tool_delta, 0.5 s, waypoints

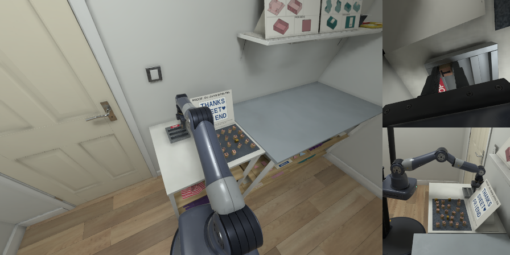R -61 664 693, -1 100 1, 38 1 -92, 29. Base. Camera 702, 0 70 71, 100 0 0

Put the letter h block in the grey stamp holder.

R510542462500500486505 B500500500
